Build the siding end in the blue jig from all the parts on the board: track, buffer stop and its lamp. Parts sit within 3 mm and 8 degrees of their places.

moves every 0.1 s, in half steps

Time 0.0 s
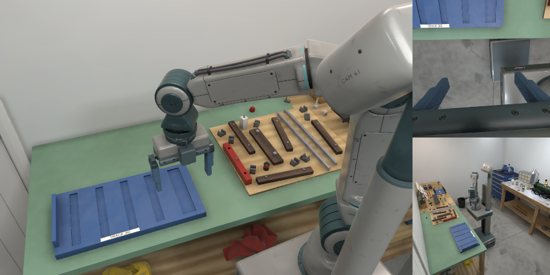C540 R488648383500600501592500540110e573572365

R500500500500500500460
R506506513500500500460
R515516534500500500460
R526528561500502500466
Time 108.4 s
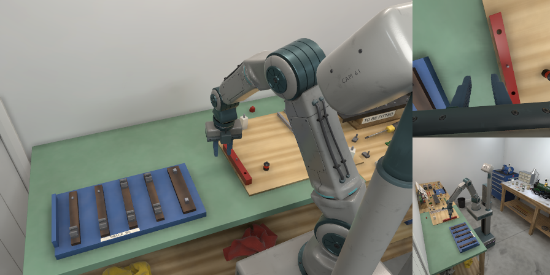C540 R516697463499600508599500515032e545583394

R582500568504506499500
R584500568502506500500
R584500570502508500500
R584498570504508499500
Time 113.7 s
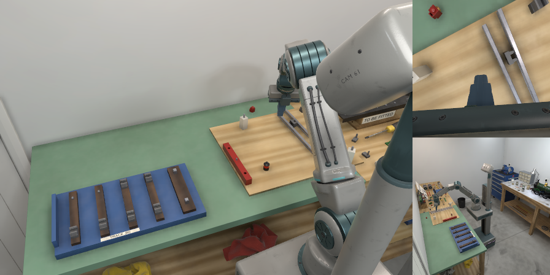C540 R572696516501598518600499498000e561598427

R509502503498518500500
R513504504496526501500
R517504507494532501500
R517506507494534501500
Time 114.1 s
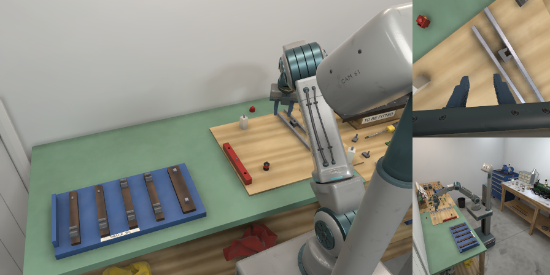C540 R575697517504599515598499480040e560601429

R517506507494534501500
R517504505494536503500
R517504505494536503500
R517504505494534503500
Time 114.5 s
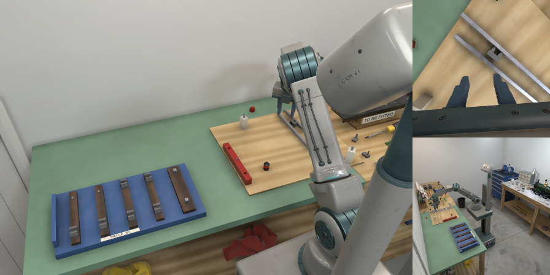C540 R579698518506599510591499458040e559605433

R515506506494534503500
R515506508496536503500
R517506507496536503500
R515506506497534505500
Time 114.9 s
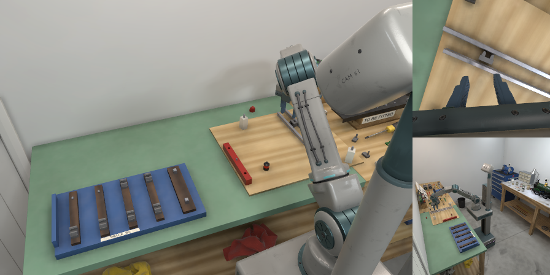C540 R582699519505600505574499432040e559609436

R515506506497534505500
R515506506497534505500
R515506508497534505500
R515508508497534505500
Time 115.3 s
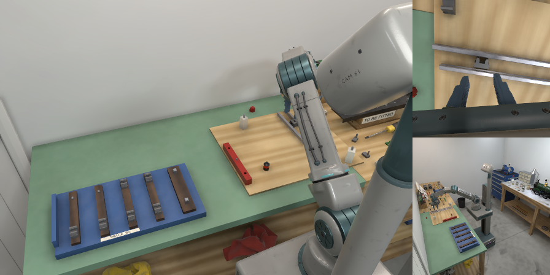C540 R585701521503600502556500417040e561613440

R513508506497534505500
R513512506499526504500
R513514506500516502500
R509512505
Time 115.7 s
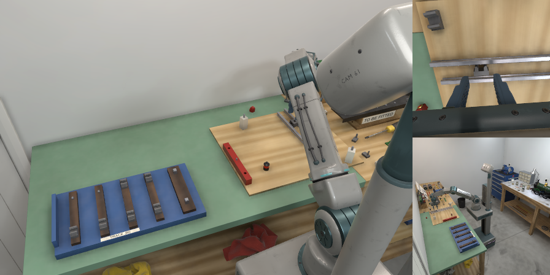C540 R588703522500600500537500407040e563616442

hold
hold
hold
hold
R498512498
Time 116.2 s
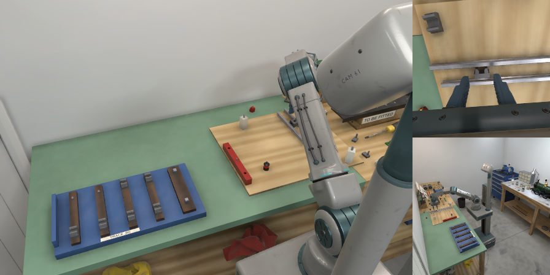C540 R589704522500600500536500407040e563617443

R497526496502498502500
R498538498
R502540500
R500532500
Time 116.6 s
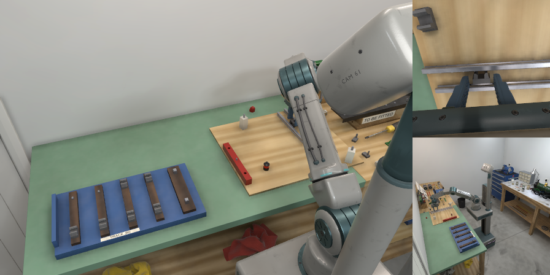C540 R589711522500600501536501407040e563619444

R500516498
R500504500
hold
hold
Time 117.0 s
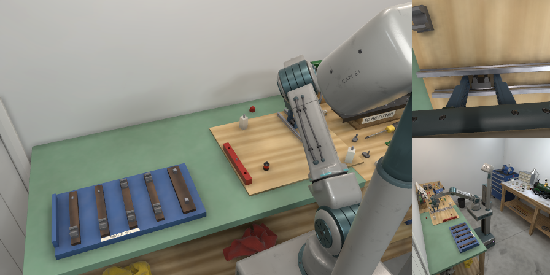C540 R589713522500600501536501407040e563620445

R500500500500500500460
hold
hold
hold
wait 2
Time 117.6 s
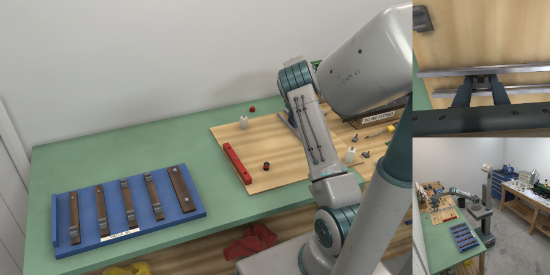C540 R589713522500600501536501407029e563620445

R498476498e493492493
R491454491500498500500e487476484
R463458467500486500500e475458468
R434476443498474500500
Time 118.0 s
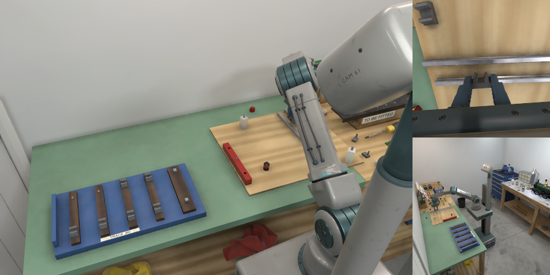C540 R585707519499600501540501409029e560615441

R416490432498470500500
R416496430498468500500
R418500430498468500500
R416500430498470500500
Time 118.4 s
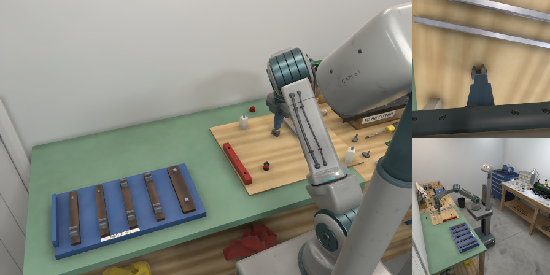C540 R567705504499600500561501421000e551604429

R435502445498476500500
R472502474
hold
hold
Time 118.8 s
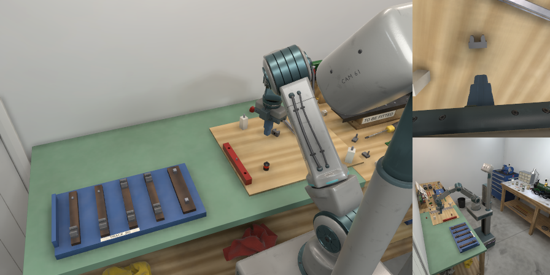C540 R559706497499600499569500428000e548600424

hold
R500494500495500505540
R502488502488500512540
R507486507483502519540
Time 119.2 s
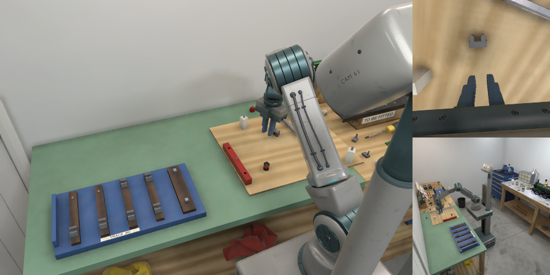C540 R559704497495600495569500428033e551600425

R512486510479502523500
R514488512478502526500
R514492512476500526500
R514494514476500526500
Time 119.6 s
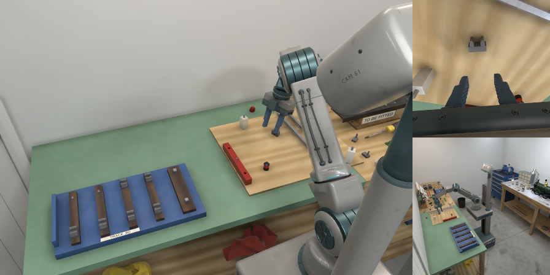C540 R561702500477595478568500427042e560607435

R514494514478502526500
R514494512478502526500
R514494512478502526500
R514496514478502526500
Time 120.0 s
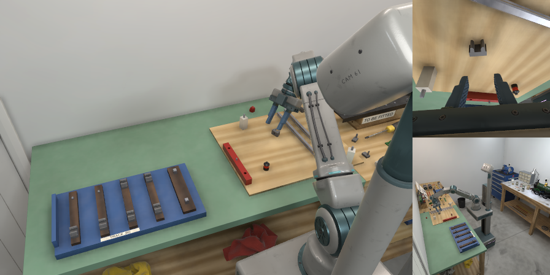C540 R564701502459584463567500426042e571617444

R516496514478500526500
R516498514478500526500
R516500514477502524500
R514506514482502517500
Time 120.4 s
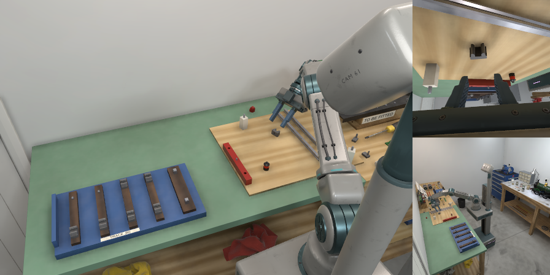C540 R568701505444567451566500425042e582633453

R512512510490500512500
R505510505
hold
hold
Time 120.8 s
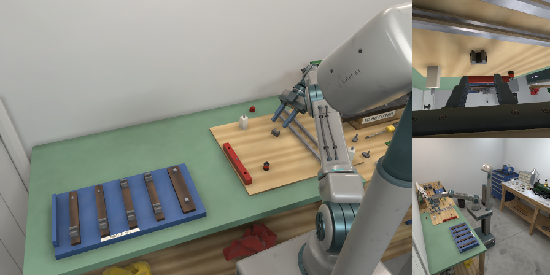C540 R570703507441562448566500425042e586641455

hold
R498516500
R496532501500502500500
R496542501
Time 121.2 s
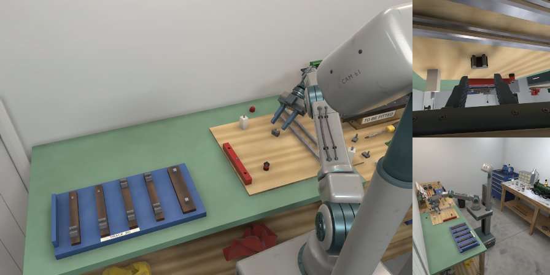C540 R569706507441562448566500425042e586642455

R500542500
R500530500502500498500
R500516500
hold
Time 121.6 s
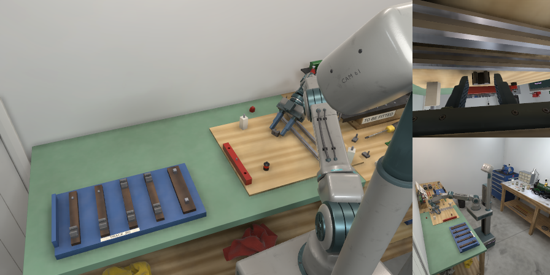C540 R569712507441562449566500425042e586645456

hold
R500500500500500500460
R500500500500500500460
R500500500500500500466
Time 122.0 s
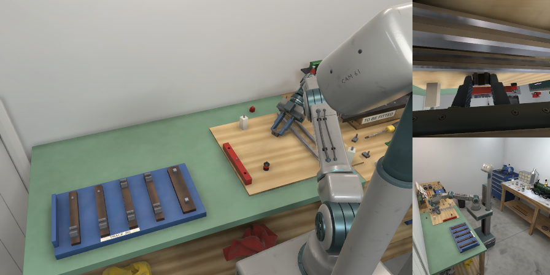C540 R569713507441563449566500425029e586645456

hold
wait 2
R495478497502496500500
R489458494504492497500
R475448484507482493500
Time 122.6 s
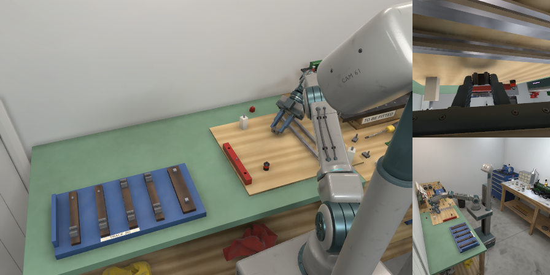C540 R568708506443564448568501426029e584642455

R464450475510472488500
R451456469514468488500
R444466466514468488500
R440476465515468490500e428446467
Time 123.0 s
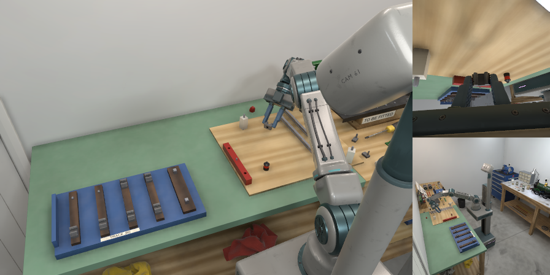C540 R558699500461573444582500443029e572628450

R438482465515466492500
R438486465515468492500
R438490465517468491500
R436494466517468493500
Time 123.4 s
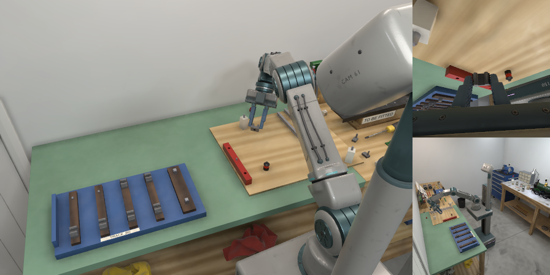C540 R544696493481582446594500466029e557617442

R434494466517468495500
R434496466518468497500
R436498467518468497500
R434498468518468497500
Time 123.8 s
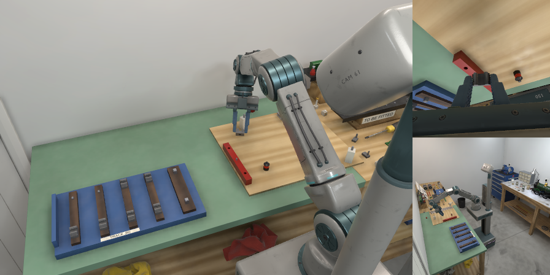C540 R530695486496589454599500490029e547609432

R434500468518468499500
R432500468518470501500
R432502468518470501500
R432500468517468503500
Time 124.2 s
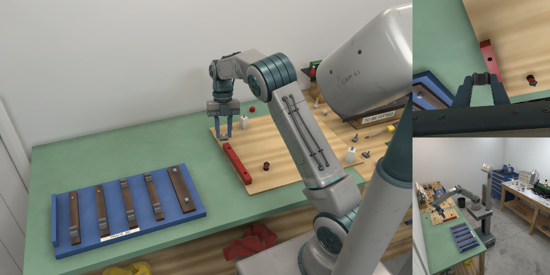C540 R515695479505594467599499514029e539604422

R432500468517468503500
R432502468517468505500e471482456
R430502468517468507500
R430500468517468507500
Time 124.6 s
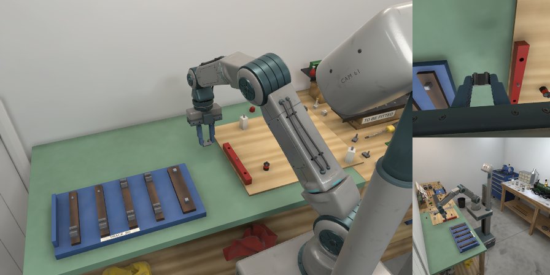C540 R499696472508598481593500538029e533600413

R430500468517468507500
R428500469516470510500
R428500469516470510500
R428500469516468510500
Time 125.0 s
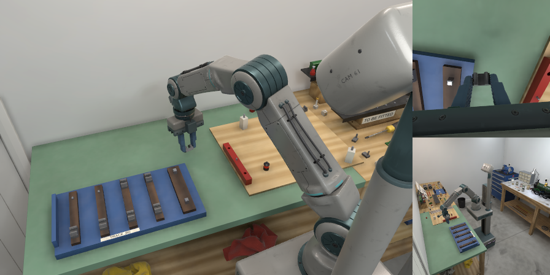C540 R484696465505600495581499559029e530598406

R428498467514468512500
R426498467512468514500
R426498467512468514500
R426500467512468514500
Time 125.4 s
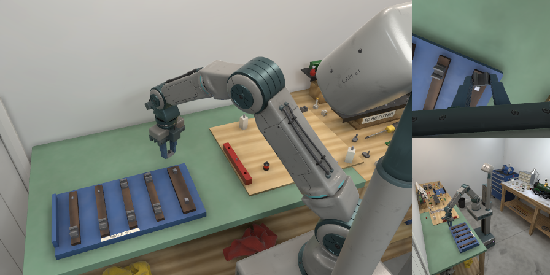C540 R467696458495600506564499577029e527597401

R426500465510468515500
R428500467509468517500
R426498465509468517500
R425498463509468517500
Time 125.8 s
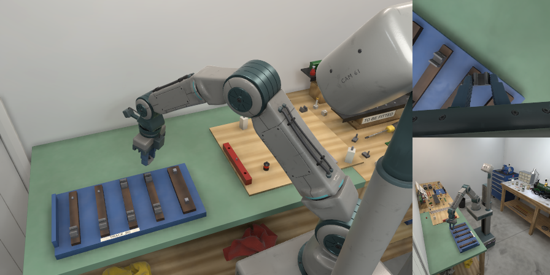C540 R451696451482598510543499590029e525597399

R423498463507468517500
R426498465505470517500
R426498465505470519500
R425498463503468520500
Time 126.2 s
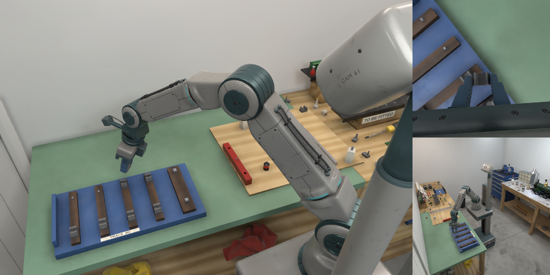C540 R434695443467594508521499598029e523600400

R425500461503468520500
R425502463501468518500
R425500461499468518500
R427500461499468520500
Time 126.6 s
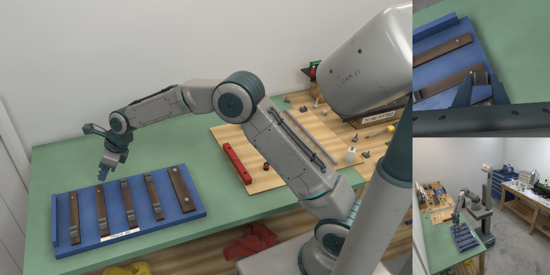C540 R419696435455589501499499600029e519606405

R427502459499468520500
R427508459497468519500
R431512462495470517500
R447516470496476513500
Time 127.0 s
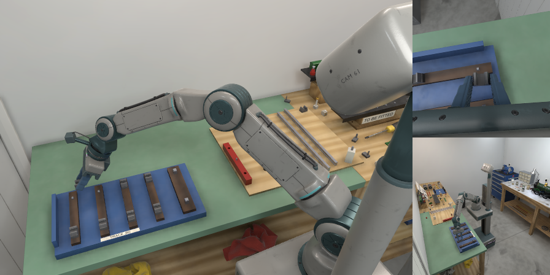C540 R401698425444581485473499596029e514618411

R464518479497486509500
R482512487499494506500
R495504497498498502500
hold
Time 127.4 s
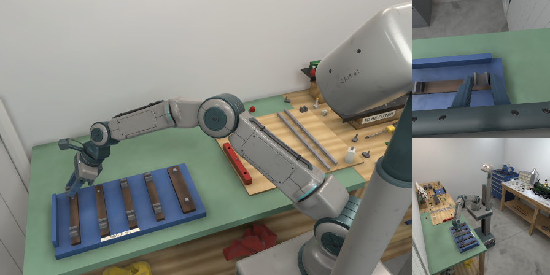C540 R396700422442579480466499594029e511624413

R500500502500500500500
R500504500
R502516500
R502528502
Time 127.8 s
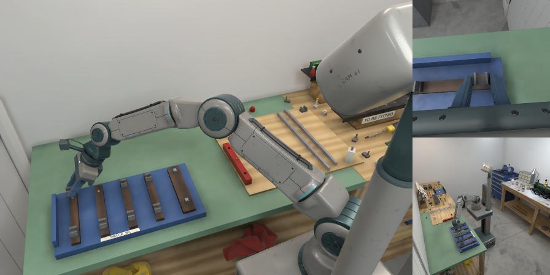C540 R396701422441579480466499594029e511625413

R501528504
R500518502
R502512500
R502510500
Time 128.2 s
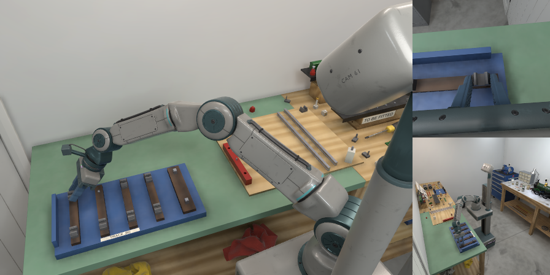C540 R396706423441579480466499594029e510627414

R500508500
R500502500
hold
hold
R500502500500500498510
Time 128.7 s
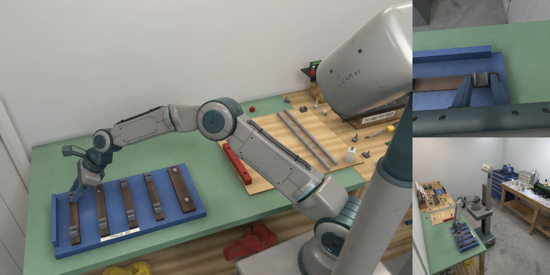C540 R396707423441579480466499594029e510627415

hold
hold
hold
hold
hold
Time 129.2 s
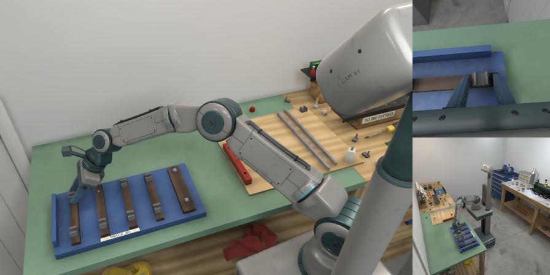C540 R396708423442579480466499594039e510628414

R511478506500504500500
R525458516500510500500
R548452533502522500500e539430490
R568460546502532498493e548420484
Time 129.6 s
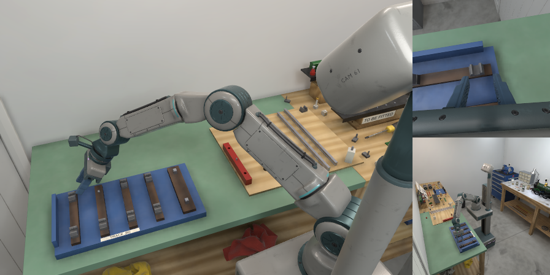C540 R402701427441579486475499597039e515619413

R579470554500536498500e554424483
R584478558499536496500e550434484
R584486558499536496500e546440481
R584488558499538496500e541448479
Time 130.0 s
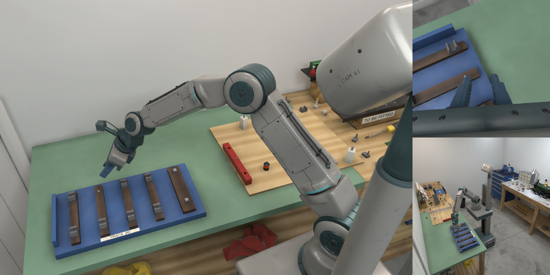C540 R422695440441580504506499600032e526603410

R586492557499538496500e539454476
R586494557500536498500
R586496557500536498500
R588498559499538496500
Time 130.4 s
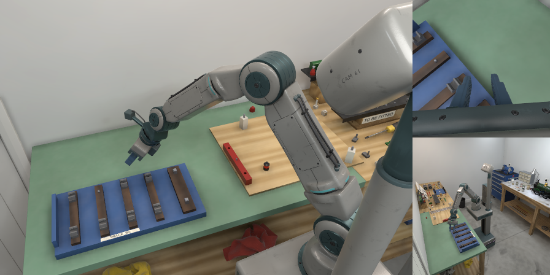C540 R441694453445581520533500594032e534594405

R588498557499536496500
R588498555499536496500
R588500557499538496500
R588502555497538496500
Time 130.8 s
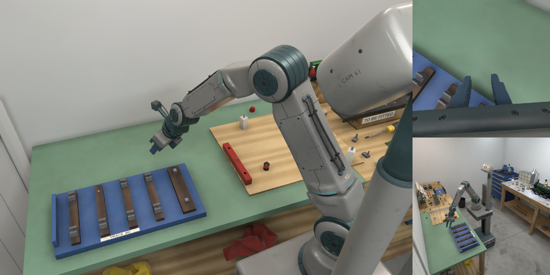C540 R458693464453582532555499583032e538589400

R588500555498536498500
R588500557500536498500
R590500557500538498500
R588502555498538498500
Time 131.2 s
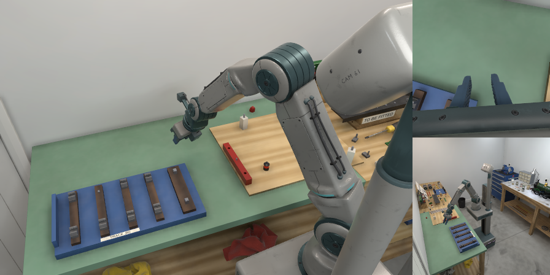C540 R480693477466583544579500562032e540587397

R590502555497536496500
R590502555497536496500
R589502553498538498500
R589502553498538498500
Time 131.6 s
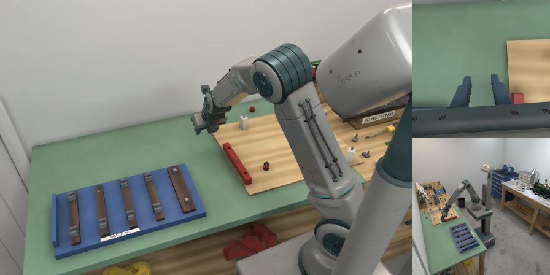C540 R500694489480585549593500537032e539587397

R592500554498536498500e483512507
R590500555498536500500e483514511
R589502553498538500500e484518517
R589502553498538498500e485520523
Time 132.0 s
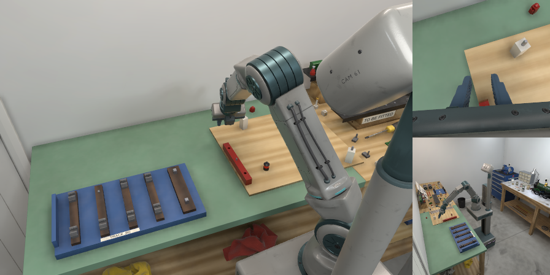C540 R518693499493585551599500514032e536590400

R589500551498536498500e486522526
R591500551498536498500
R591500553498538500500
R589502553498538500500
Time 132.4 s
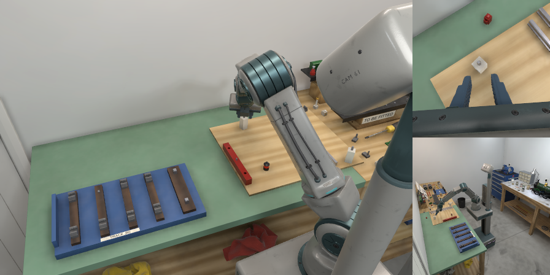C540 R540694512509586549598500482032e534596407

R589502551498536500500
R589502549498536500500
R591502551498538500500
R589502551498538500500
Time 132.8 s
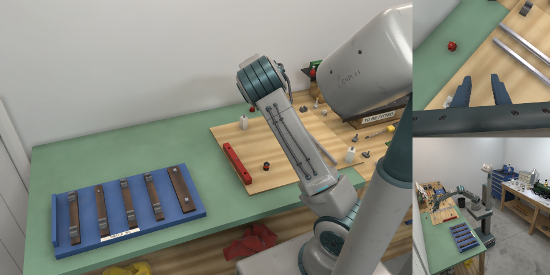C540 R557694522520587544591500458032e533604417

R589502549498536500500
R589504549498536500500
R589506549498536502500
R589508549498536502500
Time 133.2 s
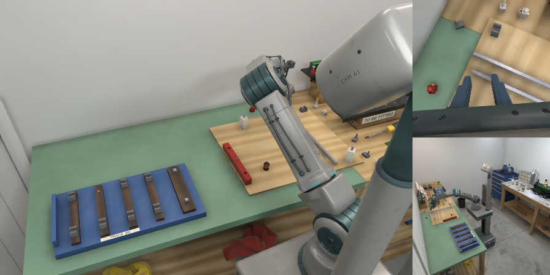C540 R579695534532588534574500432032e537615431

R589508549498538502500
R587512549498538502500e547572566
R587518549500536500500
R580524546500534500500
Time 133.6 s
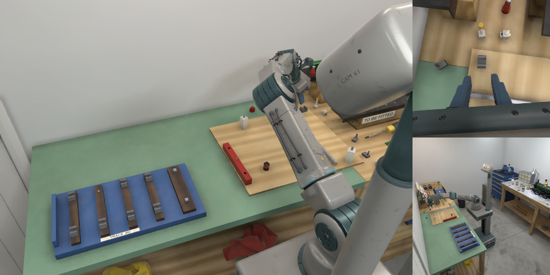C540 R596698543538589524554500416032e548630445

R560530533500526502500
R538532520500516502500
R515518508
R505506503
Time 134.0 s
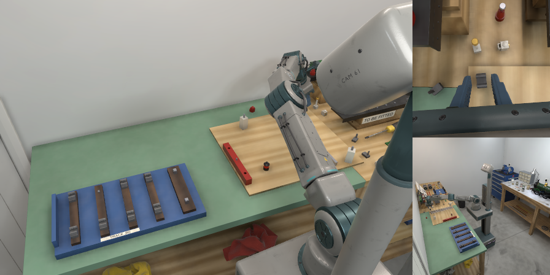C540 R606704548541590519542500409032e558640452

hold
hold
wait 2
R498498500
hold
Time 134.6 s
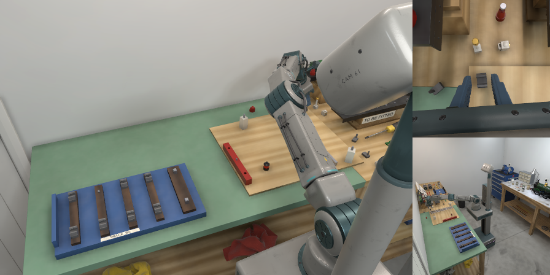C540 R605704548540589519543500410032e558640452

hold
hold
R502508500
R502520500500498498500
R502536502
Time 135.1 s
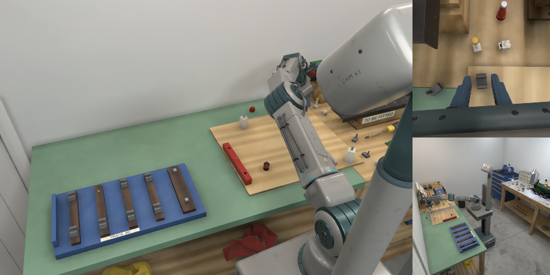C540 R606706548541589519543500410032e558641453

R500542500
R500532500
R498514500
R500504500
